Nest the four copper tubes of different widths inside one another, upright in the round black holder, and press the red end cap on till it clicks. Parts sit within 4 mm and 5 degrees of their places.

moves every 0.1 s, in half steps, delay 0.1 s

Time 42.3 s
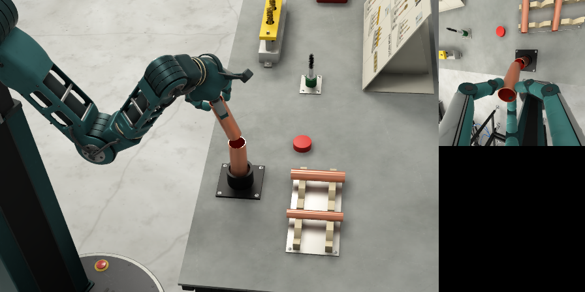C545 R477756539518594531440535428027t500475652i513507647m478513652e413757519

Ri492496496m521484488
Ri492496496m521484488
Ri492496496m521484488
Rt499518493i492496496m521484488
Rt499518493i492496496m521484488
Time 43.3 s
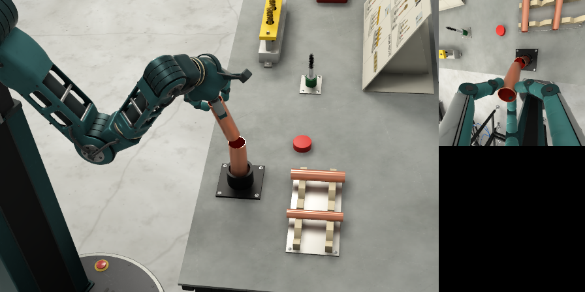C545 R476756539517594531440535428027t500475653i513507647m478513652e413757519

R513508490t499518492i492497496m521483488
R507508494t499518492i492497496m521483488
R503512497t499518492i492497496m521483488
R499516497t499518492i492497496m521483488
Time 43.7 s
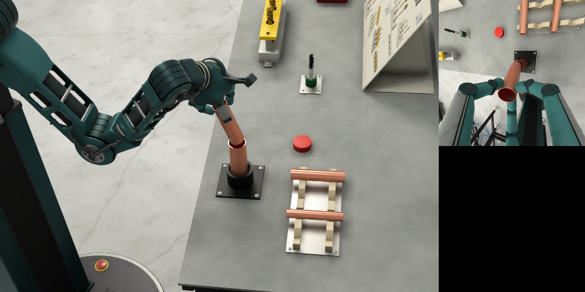C545 R479758537517594531440535428027t500475653i513507647m478513652e413757518

R494512498t499518492i492497497m521483488
R493506497499500502500t499518492i492497497m521483488
R507508503493500510500t499518492i492497497m521483488
R523512512490500519500t499518492i492497496m521483488
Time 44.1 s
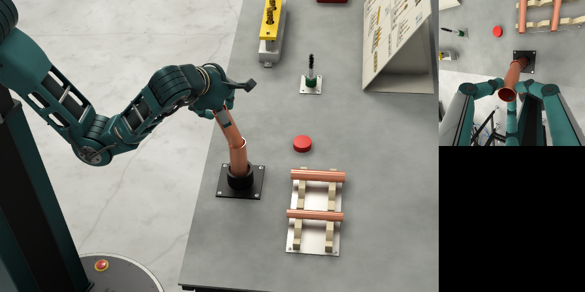C545 R478761537516594530440533427027t500475653i513507648m478513652e413757519

R521510513493500517500t499518492i492497496m521483488
R508504506t499518492i492497496m521483488
R500498500t499518492i493497496m521483487
Rt499518492i493497496m521483487
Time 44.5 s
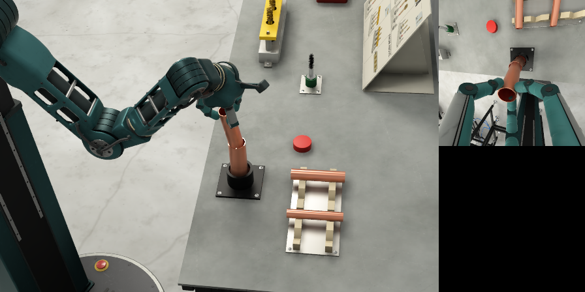C545 R482763539507596526437524426027t500475653i513507648m478513652e417755520

Rt499518492i493498496m521483487
Rt499518492i493498497m521483488
Rt499518492i493498497m521483488
R507510505496500505500t499518492i493498497m521482488
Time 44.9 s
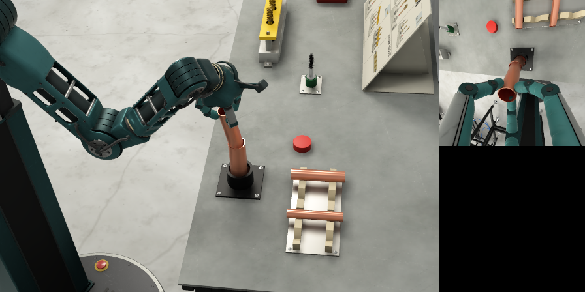C545 R481763539507596526437525426028t500475653i513507647m478513652e417755520

R518526510492500514500t499518492i493498497m521482488
R523548512490500518500t499518492i493498497m521482488
R519570510490500518500t499518492i493498497m520482487
R513574505493500512500t499518492i493498497m520482487
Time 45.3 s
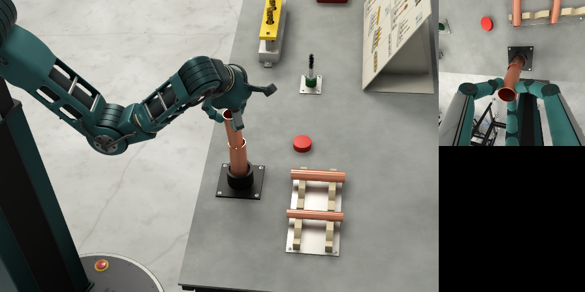C545 R485771541498598520435514425028t500475653i513507647m478513652e420753523

R507564503494500508500t499518492i493498497m520482487
R502548501t499518492i493498497m520482487
R498530499t499518492i493498497m520482487
R498516499500500500500t499510497i497499499m511491495
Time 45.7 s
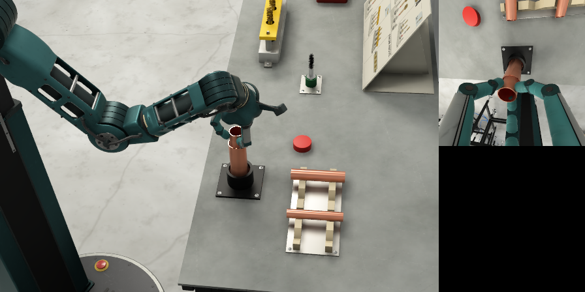C545 R486784541492598517435507425028t500474653i513507648m478513652e418754524

R500506500t500501500i499500500m501500500
Rt500499500i501500500m499500500
Rt500499500i502501500m499501500
Rt500498499i502501500m499501499
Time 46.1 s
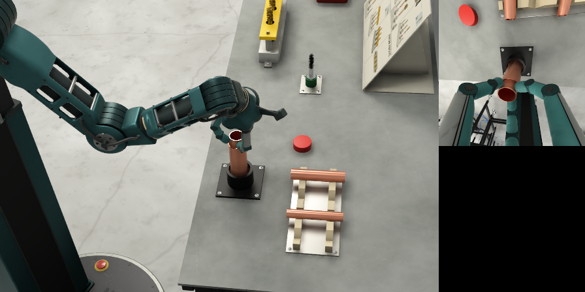C545 R486785541491598517435507425031t500472653i514508648m476514653e418754524

Rt500497499i505503500m498501499
Rt500496500i508505503m497502500
Ri509505504
R500502500t500499500i508504503
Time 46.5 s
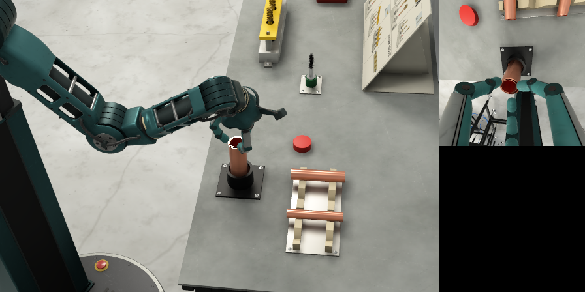C545 R486785541491598517435507425039t500469653i520511649m474515652e418754524

Ri505503502
hold
Ri502501501
hold
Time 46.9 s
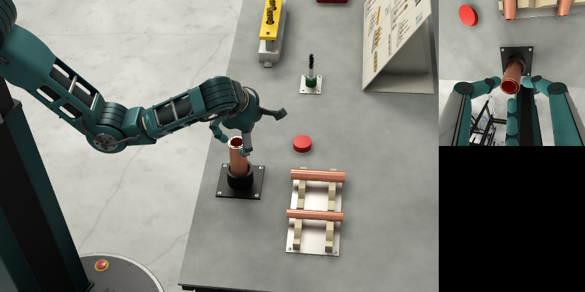C545 R486785541491598517435507425045t500469653i526515652m473516653e418754524

hold
R500490500
R502482501500498500500t500498500i503502500m498501500
R509484499493490495500t500493500i507504500m494504500
R519492497489480491500
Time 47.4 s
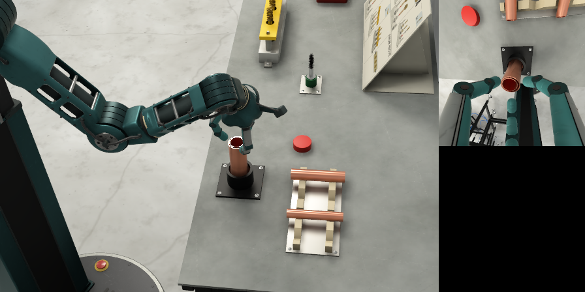C545 R487783541492599515437507422051t500466653i529517653m471517653e420753524

R526496496485474489500
R529498497483472489500
R532500496482470486500
R535504495482470486500
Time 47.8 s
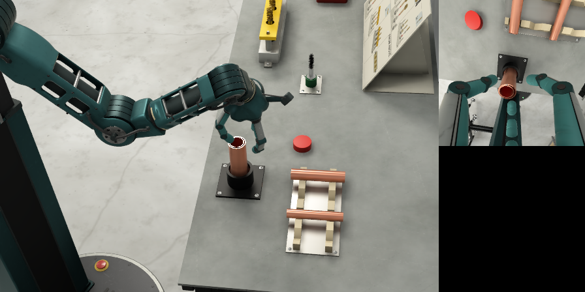C545 R493782540499600502455501411060t500462653i533519653m467519653e424750526

R536506498484470487500
R534510497484470487500
R535512500485468485500
R535518500485468485500
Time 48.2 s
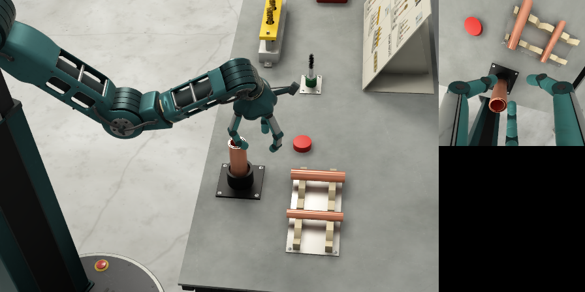C545 R501784539511599491477493403060t500462653i533519653m467519653e428747528

R532522501485470485500
R529528504485470485500
R526534506485470485500
R524536506485470485500
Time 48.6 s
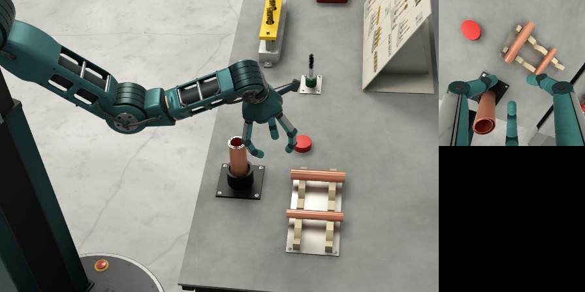C545 R508790539525595483498483401060t500462653i533519653m467519653e429746530

R519540506485470483500
R518542508485470483500
R517546507485470483500
R517544507485470483500
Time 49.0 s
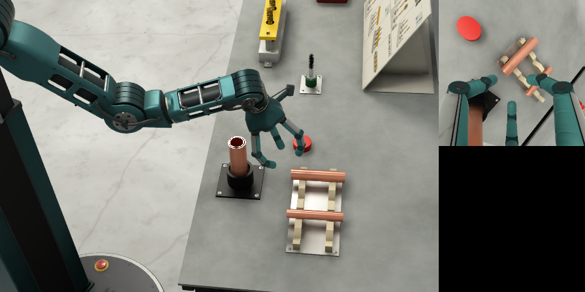C545 R513799541540589480518471406060t500462653i533519653m467519653e427747532

R515540506487474486500
R513534505489478489500
R512528503494486493500
R511522500
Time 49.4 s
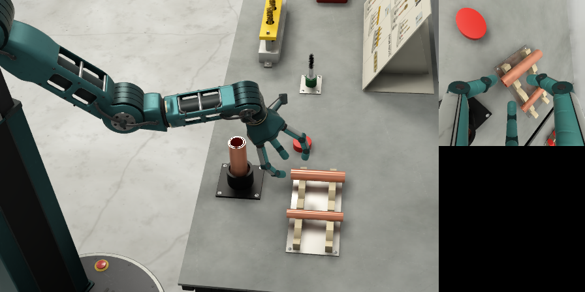C545 R516807542550584481530462412060t500462653i533519653m467519653e426748533

R507512499
R503506499500500500500
hold
hold
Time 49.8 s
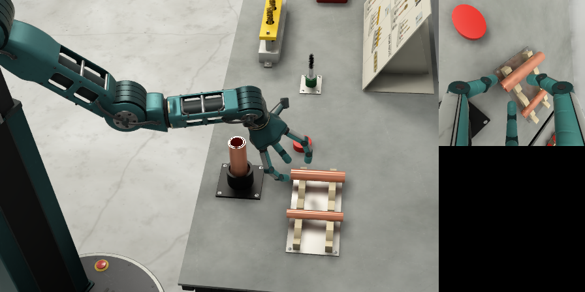C545 R517809542551584481530462413060t500462653i533519653m467519653e428747533

hold
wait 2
R505512498
R509522495500498500500
R513522495
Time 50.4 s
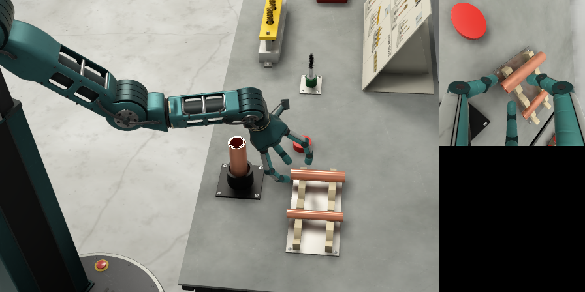C545 R518811541551584481530462413060t500462653i533519653m467519653e429745533

R513520495
R510514496
R505510498
hold
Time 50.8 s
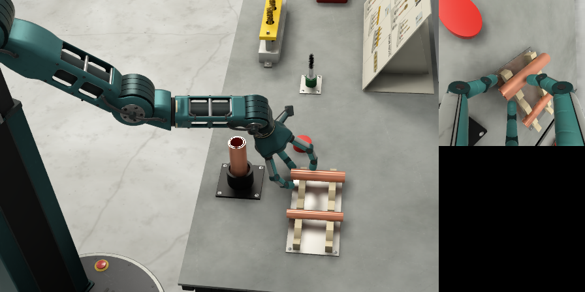C545 R520815540551584481531462413060t500462653i533519653m467519653e433742533

hold
hold
Rt500505500i496497500m505497500
hold
Rt500505500i496497500m505497500
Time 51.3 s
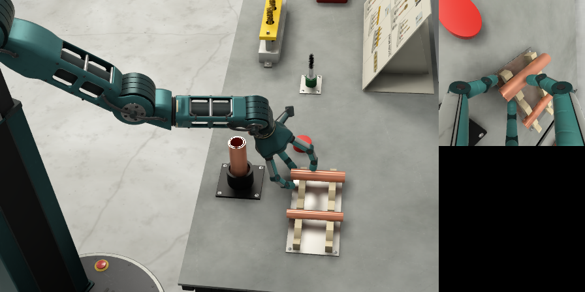C545 R520815540551584481531462413053t500466653i531518653m470517653e433742533

Rt500505500i500500499m505497500
Rt500505500i501500500m505497500
Rt500505500m505497500
Rt500505500m505497500
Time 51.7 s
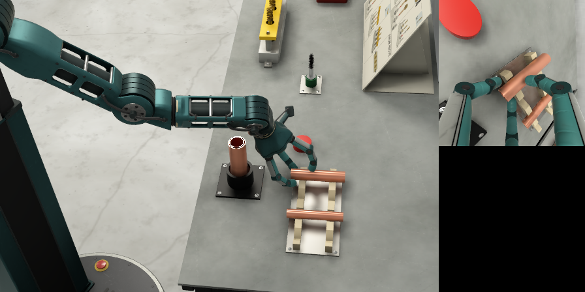C545 R520815541551584481531462413045t500472652i531518652m476514653e433742533

Rt500505500m505497500
Rt500505500m505497500
Rt500505500m505497500
Rt500502499i497498499m503498498
Rt500504498i493496498m506497497
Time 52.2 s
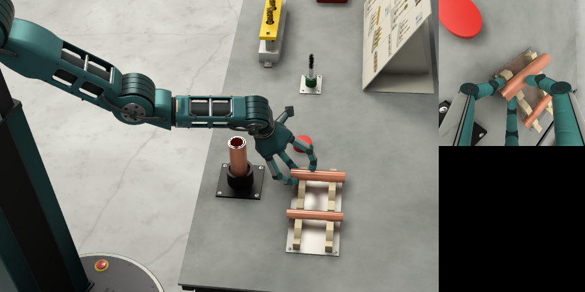C545 R520815541551584481531462413038t500476652i530517652m480511653e433742533

Ri494497499m505497497
Rt500503498i496498499
hold
Rt500503499m504497498
hold
R500496500t500505498i495497499m506496497
R502484501m506496497
R506472502t500506498i495497499m506496497
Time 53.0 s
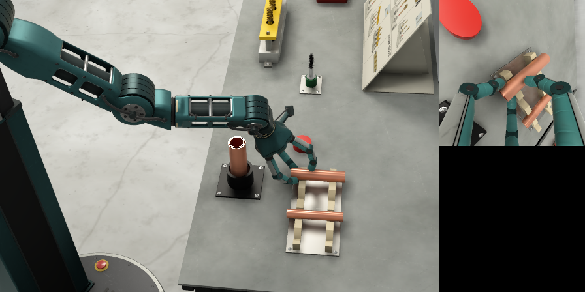C545 R521814541551584481531462413036t500476652i528516652m481511652e432742533

R509464504t500504499m505496498
R514460504t500503499i501500500m503497499
R516462503m503497499
R518464503i501500500m504497498
